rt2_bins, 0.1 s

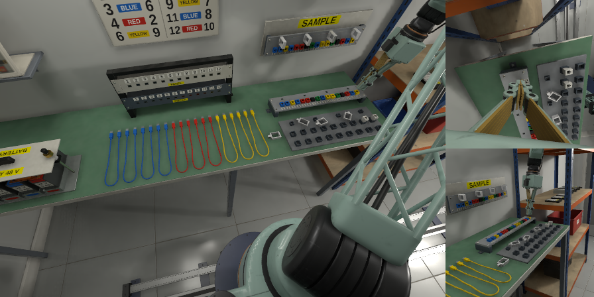R 666 -639 938, 3 20 -98, -94 35 4, 0. Base. Camera 48 195 1579, 53 -12 -84, -22 -98 0

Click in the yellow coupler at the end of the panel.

0 128 128 129 126 129 114 255 128 128 128
